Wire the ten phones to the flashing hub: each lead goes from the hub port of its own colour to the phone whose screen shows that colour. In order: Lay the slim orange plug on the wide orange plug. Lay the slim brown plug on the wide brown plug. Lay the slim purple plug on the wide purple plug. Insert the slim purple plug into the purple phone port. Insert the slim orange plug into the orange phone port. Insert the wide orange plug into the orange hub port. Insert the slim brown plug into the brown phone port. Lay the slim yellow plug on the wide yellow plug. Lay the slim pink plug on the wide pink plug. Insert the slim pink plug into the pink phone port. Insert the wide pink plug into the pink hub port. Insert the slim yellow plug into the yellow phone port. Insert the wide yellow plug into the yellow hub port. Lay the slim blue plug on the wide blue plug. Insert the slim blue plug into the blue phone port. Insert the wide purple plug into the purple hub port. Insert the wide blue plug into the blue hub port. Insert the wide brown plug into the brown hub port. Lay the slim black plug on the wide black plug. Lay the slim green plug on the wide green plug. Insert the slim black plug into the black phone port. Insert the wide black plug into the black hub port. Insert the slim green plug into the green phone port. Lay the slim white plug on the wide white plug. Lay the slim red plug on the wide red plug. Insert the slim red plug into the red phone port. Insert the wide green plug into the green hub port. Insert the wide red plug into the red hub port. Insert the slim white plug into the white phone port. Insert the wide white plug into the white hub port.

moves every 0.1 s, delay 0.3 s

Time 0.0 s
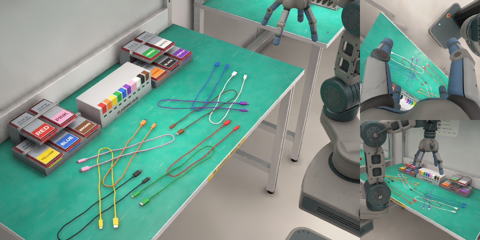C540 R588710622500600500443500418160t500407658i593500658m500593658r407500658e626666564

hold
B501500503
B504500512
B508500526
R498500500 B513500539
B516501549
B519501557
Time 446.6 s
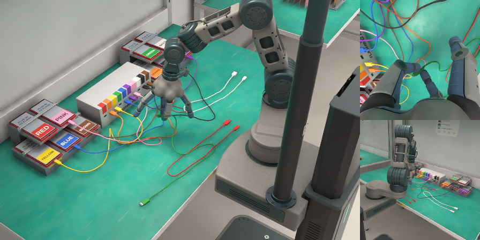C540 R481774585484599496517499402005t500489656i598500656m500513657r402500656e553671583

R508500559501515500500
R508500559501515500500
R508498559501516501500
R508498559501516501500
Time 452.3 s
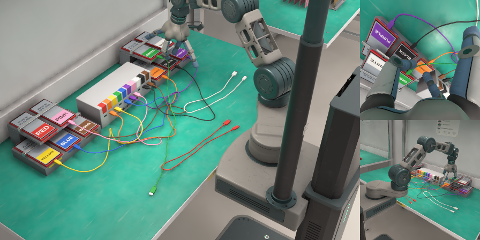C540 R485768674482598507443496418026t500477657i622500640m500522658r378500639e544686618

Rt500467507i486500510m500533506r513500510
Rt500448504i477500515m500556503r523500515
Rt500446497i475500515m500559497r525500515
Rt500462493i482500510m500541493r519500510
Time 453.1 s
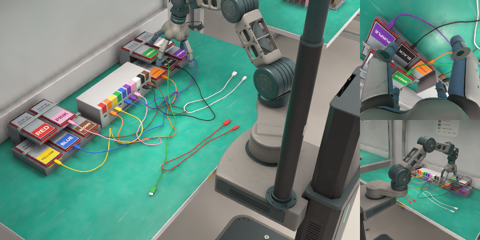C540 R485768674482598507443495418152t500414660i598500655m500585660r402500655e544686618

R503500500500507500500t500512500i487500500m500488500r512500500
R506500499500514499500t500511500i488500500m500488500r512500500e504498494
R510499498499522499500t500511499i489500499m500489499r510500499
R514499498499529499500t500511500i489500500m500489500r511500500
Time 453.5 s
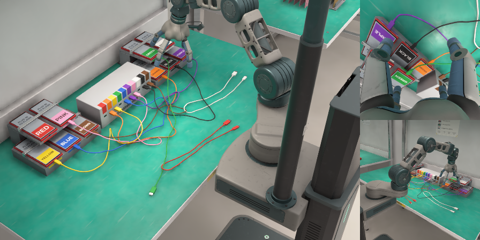C540 R485768674482598507443495418160t500407658i594500657m500593657r406500657e544686618

R515499498499533499500t500511500i488500500m500489500r511500500
R516500498499535499500t500512500i488500500m500488500r512500500
R516499498499536499500t500511500i488500500m500489500r511500500
R515500498499536499500t500511500i488500500m500489500r511500500
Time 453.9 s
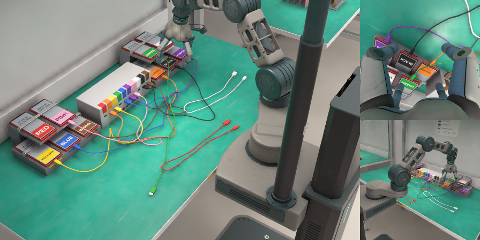C540 R489768674485598510424495435136t500422658i579500657m500578658r421500658e545684615

R515500498499536499500t500512500i488500500m500488500r511500500
R516499499499536499500t500512500i488500500m500488500r511500500
R517499499498536499500t500512500i488500500m500488500r512500500e501501499
R516500498498536500500t500512500i488500500m500488500r512500500
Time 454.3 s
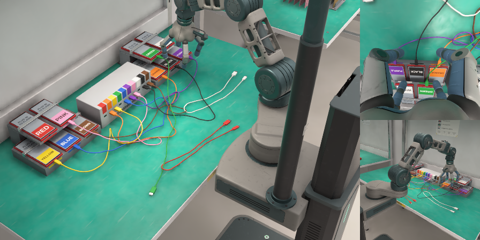C540 R497768673494599515401496488105t500439658i563500658m500563658r436500658e546681612

R516500499499536500500t500512500i488500500m500488500r512500500
R516499499499536500500t500513500i488500500m500487500r513500500
R516500499499536500500t500513500i487500500m500487500r513500500
R517500499498537501500t500513500i487500500m500487500r513500500
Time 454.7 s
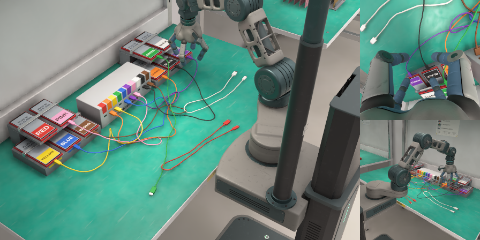C540 R504768673502599514409496541075t500454658i548500658m500549658r450500658e546681611

R516500498499536501500t500512500i487500500m500487500r513500500
R517500498499536501500t500506500i488500500m500488500r513500500
R516500499499536501500t500504500i494500500m500494500r506500500
R517500499499537501500m500498499r503500499e510501504
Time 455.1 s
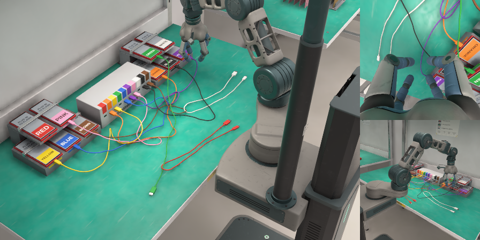C540 R510768672508599510437497578047t500469658i535500658m500535658r463500658e547680612

R517500499499536501500t500505498i494500497m500494497r506500497e511501504
R517499499500536501500t500500499i498500500m500498500r503500500e511499502
R516500498500536501500t500499500i499500500e511498501
R517500498500537501500r500500501e513497501
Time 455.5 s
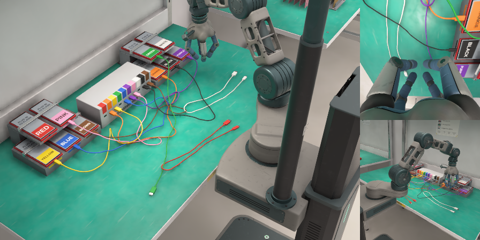C540 R517768672510599504486498599027t500478658i524500658m500523658r475500658e550680613

R518500499500537501500
R517500499501536501500
R516500499501536501500
R517500498501536501500
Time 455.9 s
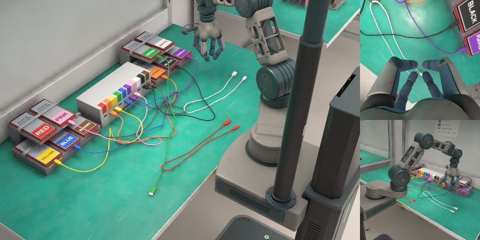C540 R525768671508600498545498589024t500479657i521500657m500521658r478500658e555679614

R518502498501537501500
R517504499501537501500
R516507499501536501500
R516509498501536501500
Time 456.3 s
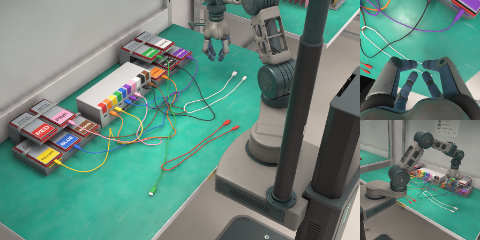C540 R531768670505600496581498559024t500478657i521500657m500521658r478500658e560677613

R517511498501537500500e511499498
R517512498501537500500
R517512498501536500500
R517512498501536500500
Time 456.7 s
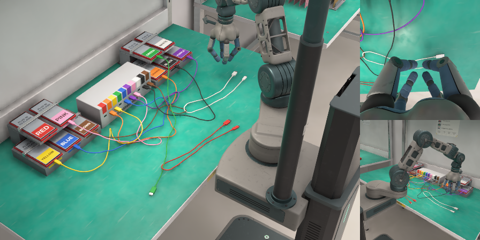C540 R539771670501600495600499502024t500478657i521500657m500521658r478500658e564675612

R516512498501536499500
R516512498501536499500
R516512498501536499500
R516512498501535499500
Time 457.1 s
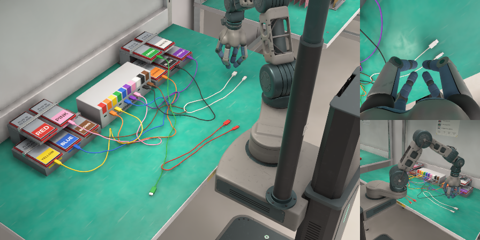C540 R547776669499600497587499450024t500478657i521500657m500521658r478500658e568675612

R514510499501529499500
R510507499501522499500e493498501
R506504499501515499500e485497500
R503503499500509499500e485498500
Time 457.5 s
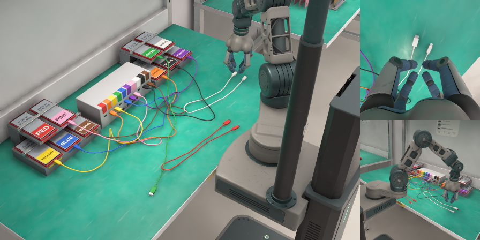C540 R553780669499600498555499416024t500478657i521500657m500521658r478500658e569674612

R502502499500505499500
hold
R501500500500501500500
R500500500
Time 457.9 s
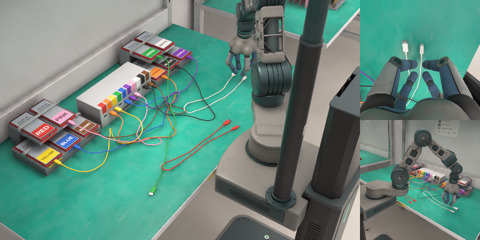C540 R557783668499600500527500404024t500478657i521500657m500521658r478500658e565674612

hold
hold
R504505506
R509511513500499500500
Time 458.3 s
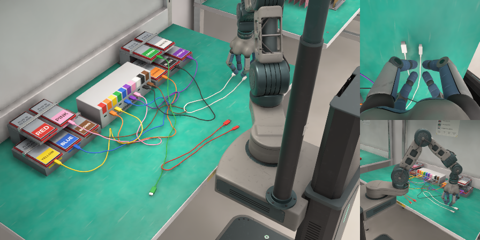C540 R557784668500600500524500403024t500478657i521500657m500521658r478500658e564674612

R512517518
R511521518
R507520512
R503517505
